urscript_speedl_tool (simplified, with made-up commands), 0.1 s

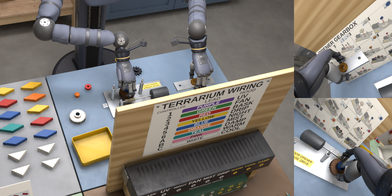R 111 1500 1252, 0 100 0, 36 0 -93, 55, tips 15 12 125, 24 82 125, 6 82 125, -10 40 66, -22 39 60. L 374 1349 1182, 1 100 -2, -37 2 93, 39, tips 15 -19 124, 24 -72 126, 6 -73 126, -10 -43 56, -22 -42 51. Camera 1571, 10 78 62, 99 -13 0

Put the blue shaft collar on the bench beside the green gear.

right: speedl(in_tool([0.000, 0.000, 0.000, 0.00, 0.00, 0.00]), a=5)
right: rq_move(135)
right: set_thumb([0.000, 0.000, 0.000])
right: set_index([0.000, 0.000, 0.000])
right: set_middle([0.000, 0.000, 0.000])
right: set_ring([0.000, 0.000, 0.000])
right: set_little([0.000, 0.000, 0.000])
left: speedl(in_tool([0.000, 0.000, 0.000, 0.00, 0.00, 0.00]), a=5)
left: rq_move(191)
left: set_thumb([0.000, 0.000, 0.000])
left: set_index([0.000, 0.000, 0.000])
left: set_middle([0.000, 0.000, 0.000])
left: set_ring([0.000, 0.000, 0.000])
left: set_little([0.000, 0.000, 0.000])
